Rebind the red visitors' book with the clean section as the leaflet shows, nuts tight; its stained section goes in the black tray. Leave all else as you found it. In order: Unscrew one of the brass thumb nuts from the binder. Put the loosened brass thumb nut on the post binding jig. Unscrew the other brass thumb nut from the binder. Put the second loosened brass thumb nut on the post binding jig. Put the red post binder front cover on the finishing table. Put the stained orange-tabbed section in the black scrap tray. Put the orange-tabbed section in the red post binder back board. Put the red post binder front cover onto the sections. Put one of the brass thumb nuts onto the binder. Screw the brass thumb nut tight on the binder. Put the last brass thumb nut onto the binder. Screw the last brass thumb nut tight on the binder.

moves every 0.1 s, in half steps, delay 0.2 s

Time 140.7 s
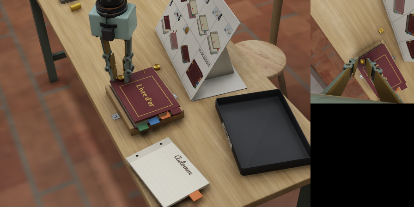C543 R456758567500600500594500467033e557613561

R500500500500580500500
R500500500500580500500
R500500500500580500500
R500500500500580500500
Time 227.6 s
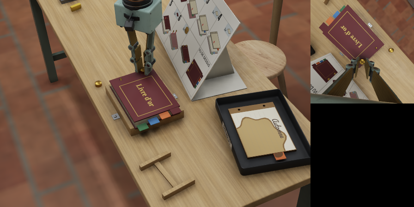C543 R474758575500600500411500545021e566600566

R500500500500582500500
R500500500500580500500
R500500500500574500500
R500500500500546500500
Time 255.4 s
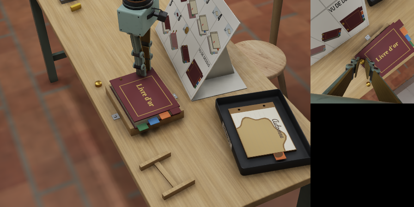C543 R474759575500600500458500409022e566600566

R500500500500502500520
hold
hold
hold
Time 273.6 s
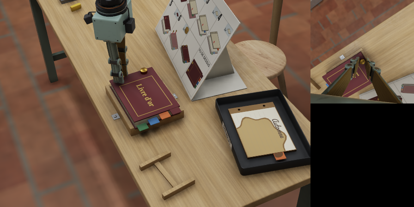C543 R456758567500600500526500596023e557612561

hold
R500500500500506500500
R500500500500536500500
R500500500500566500500
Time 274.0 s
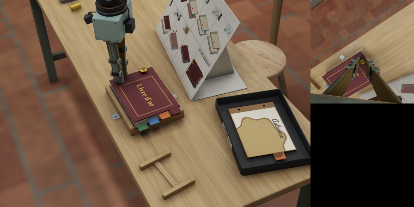C543 R456758567500600500527500596022e557612561

R500500500500578500500
R500500500500580500500
R500500500500582500500
R500500500500582500500
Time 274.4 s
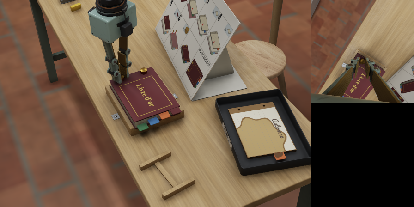C543 R456758567500600500569500572022e557612561

R500500500500580500500
R500500500500580500500
R500500500500580500500
R500500500500580500500
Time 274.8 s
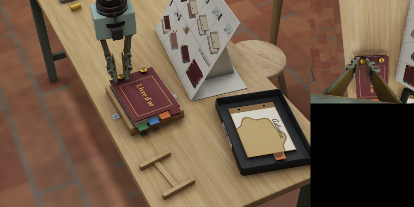C543 R456758567500600500598500518022e557612561

R500500500500580500500
R500500500500582500500
R500500500500582500500
R500500500500580500500
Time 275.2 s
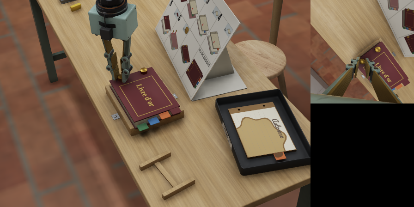C543 R456758567500600500590500457022e557612561

R500500500500580500500
R500500500500580500500
R500500500500580500500
R500500500500580500500
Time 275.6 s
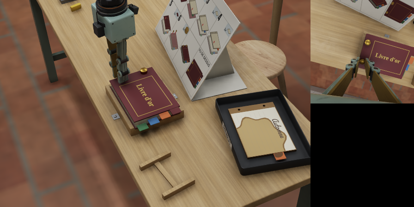C543 R456758567500600500555500416022e557612561

R500500500500582500500
R500500500500582500500
R500500500500580500500
R500500500500580500500
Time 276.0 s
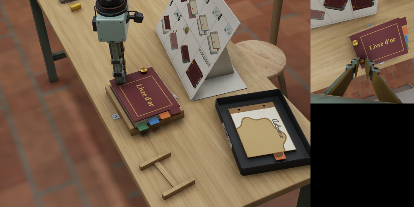C543 R456758567500600500487500401022e557612561

R500500500500580500500
R500500500500580500500
R500500500500582500500
R500500500500582500500
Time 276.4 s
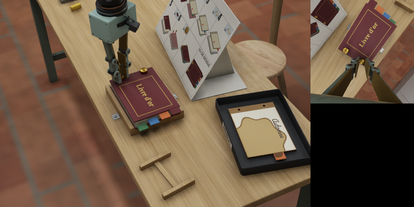C543 R456758567500600500438500422022e557612561

R500500500500580500500
R500500500500580500500
R500500500500580500500
R500500500500580500500
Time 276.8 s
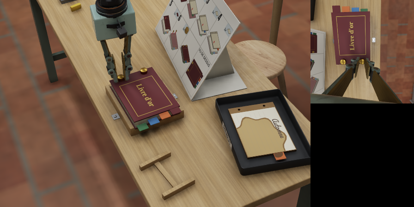C543 R456758567500600500402500481022e557613561

R500500500500582500500
R500500500500582500500
R500500500500580500500
R500500500500580500500
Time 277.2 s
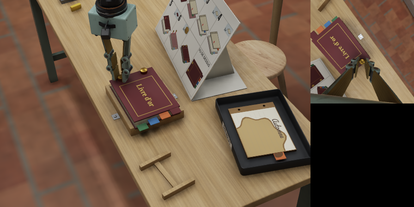C543 R456758567500600500409500542022e557613561

R500500500500580500500
R500500500500580500500
R500500500500582500500
R500500500500562500500
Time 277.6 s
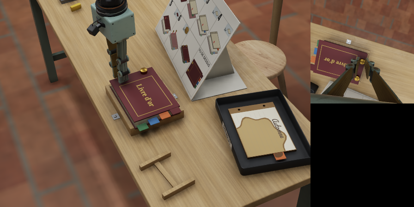C543 R456758567500600500450500587022e557613561

R500500500500528500500
hold
hold
R500500500500500500510
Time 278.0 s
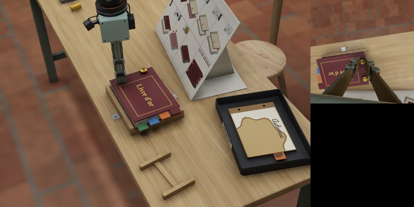C543 R456758567500600500485500599022e557613561

hold
hold
hold
R500500500500494500500
R500500500500466500500
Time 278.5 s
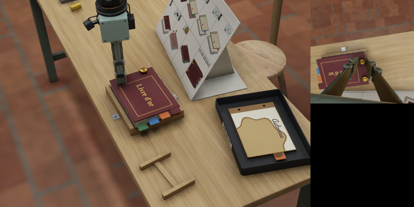C543 R456758567500600500485500599032e557613561

R500500500500434500500
R500500500500420500500
R500500500500420500500
R500500500500420500500
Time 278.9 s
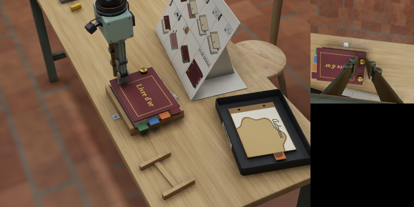C543 R456758567500600500452500588032e557613561

R500500500500418500500
R500500500500418500500
R500500500500420500500
R500500500500420500500
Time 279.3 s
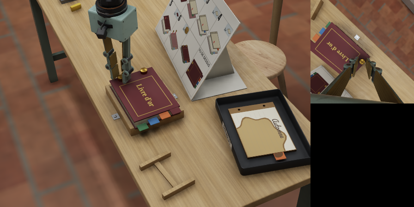C543 R456758567500600500410500543032e557613561

R500500500500420500500
R500500500500420500500
R500500500500420500500
R500500500500420500500
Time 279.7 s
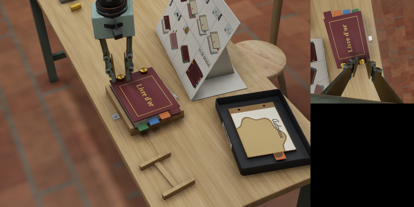C543 R456758567500600500400500490032e557612561

R500500500500420500500
R500500500500420500500
R500500500500418500500
R500500500500418500500
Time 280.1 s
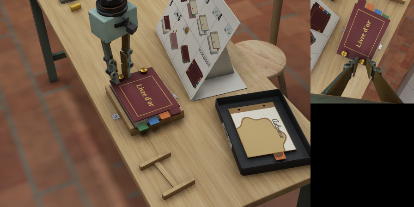C543 R456758567500600500430500429032e557612561

R500500500500420500500
R500500500500420500500
R500500500500420500500
R500500500500420500500
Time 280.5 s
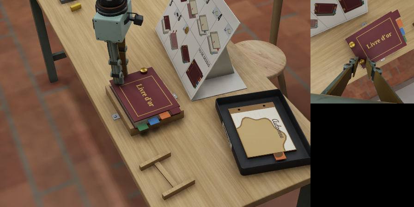C543 R456758567500600500478500403032e557612561

R500500500502420500500
R500500500502420500500
R500500500500420500500
R500500500500418500500
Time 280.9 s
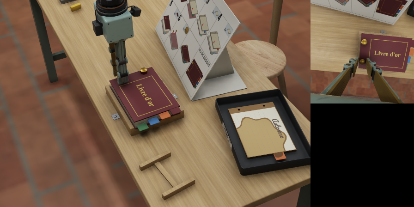C543 R456758567500600500546500411032e557612561

R500500500500418500500
R500500500500420500500
R500500500500420500500
R500500500500420500500
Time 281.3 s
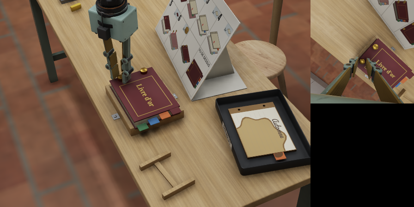C543 R456758567500600500586500448032e557612561

R500500500500420500500
R500500500500420500500
R500500500500420500500
R500500500500420500500
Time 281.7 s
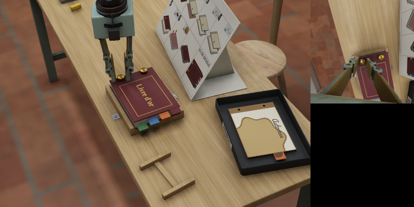C543 R456758567500600500600500508032e557612561

R500500500500418500500
R500500500500418500500
R500500500500420500500
R500500500500420500500
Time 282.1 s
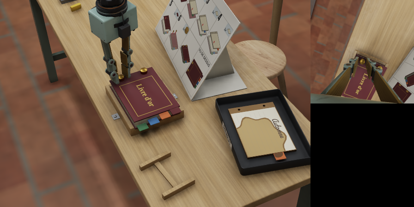C543 R456758567500600500571500571032e557612561

R500500500500438500500
R500500500500472500500
hold
hold
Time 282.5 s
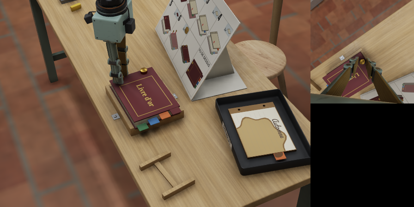C543 R456758567500600500527500596032e557612561

R500500500500502500477
hold
R500500500500500500500
hold
hold
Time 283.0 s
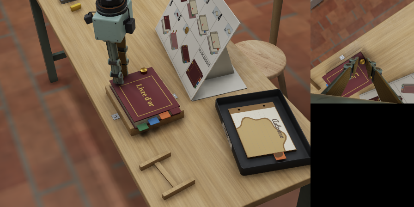C543 R456758567500600500527500596032e557612561

hold
R500500500500506500500
R500500500500534500500
R500500500500564500500
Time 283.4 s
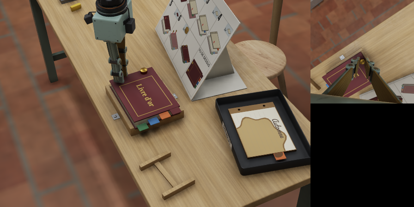C543 R456758567500600500527500596021e557612561

R500500500500578500500
R500500500500582500500
R500500500500582500500
R500500500500580500500
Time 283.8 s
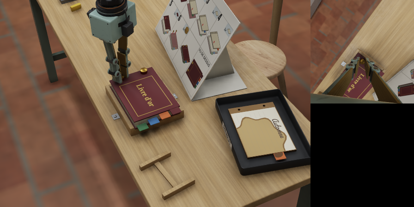C543 R456758567500600500563500577021e557612561

R500500500500580500500
R500500500500580500500
R500500500500580500500
R500500500500580500500
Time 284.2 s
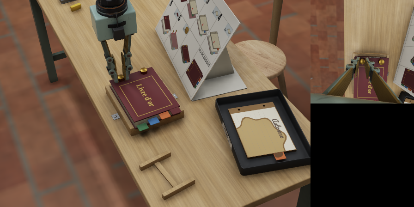C543 R456758567500600500594500533021e557612561

R500500500500582500500
R500500500500582500500
R500500500500580500500
R500500500500580500500
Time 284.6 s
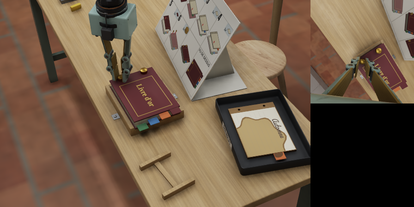C543 R456758567500600500596500472021e557612561

R500500500500580500500
R500500500500580500500
R500500500500582500500
R500500500500582500500
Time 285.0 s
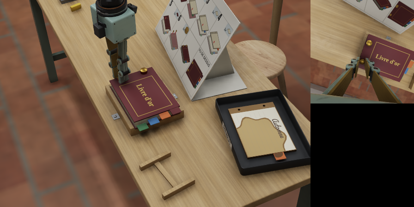C543 R456758567500600500555500416021e557612561

R500500500500580500500
R500500500500580500500
R500500500500580500500
R500500500500580500500
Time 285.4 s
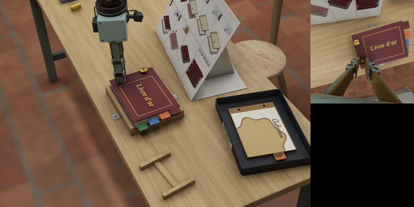C543 R456758567500600500495500400021e557613561

R500500500500580500500
R500500500500582500500
R500500500500582500500
R500500500500580500500
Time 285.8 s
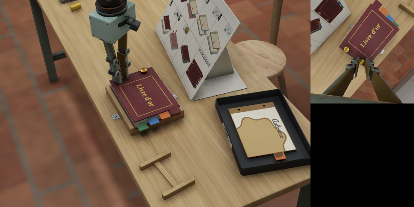C543 R456758567500600500438500422021e557613561

R500500500500580500500
R500500500500580500500
R500500500500580500500
R500500500500580500500
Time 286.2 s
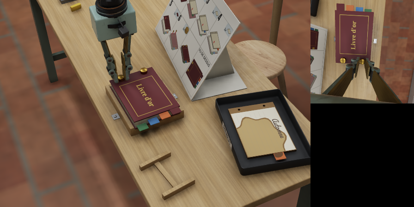C543 R456758567500600500404500473021e557613561

R500500500500582500500
R500500500500582500500
R500500500500580500500
R500500500500580500500
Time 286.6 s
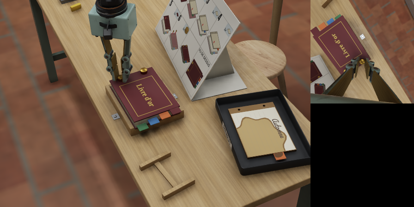C543 R456758567500600500406500535021e557613561

R500500500500580500500
R500500500500580500500
R500500500500580500500
R500500500500562500500
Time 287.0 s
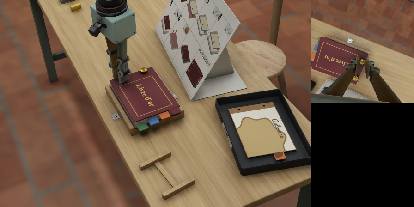C543 R456758567500600500444500583021e557613561

R500500500500530500500
hold
hold
R500500500500500500511
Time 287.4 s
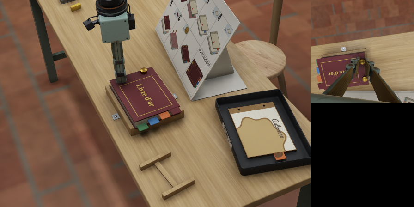C543 R456758567500600500484500599021e557613561

hold
hold
hold
hold
hold
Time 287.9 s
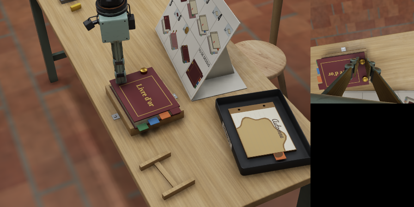C543 R456758567500600500485500599032e557613561

R500500500500494500500
R500500500500464500500
R500500500500434500500
R500500500500422500500
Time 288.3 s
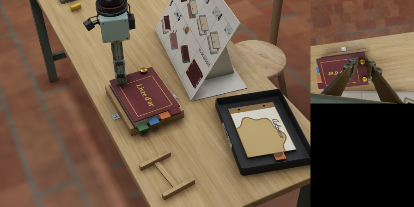C543 R456758567500600500480500598033e557613561

R500500500500418500500
R500500500500418500500
R500500500500420500500
R500500500500420500500
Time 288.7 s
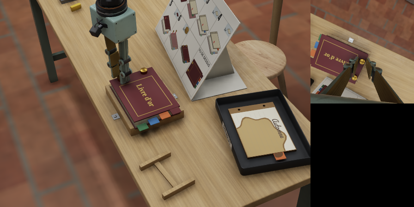C543 R456758567500600500428500569033e557613561

R500500500500420500500
R500500500500420500500
R500500500500418500500
R500500500500418500500
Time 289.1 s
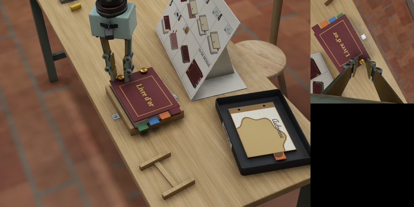C543 R456758567500600500402500522033e557613561

R500500500500420500500
R500500500500420500500
R500500500500420500500
R500500500500420500500
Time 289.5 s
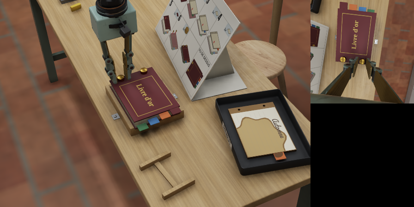C543 R456758567500600500412500453033e557613561

R500500500500420500500
R500500500500420500500
R500500500500420500500
R500500500500418500500
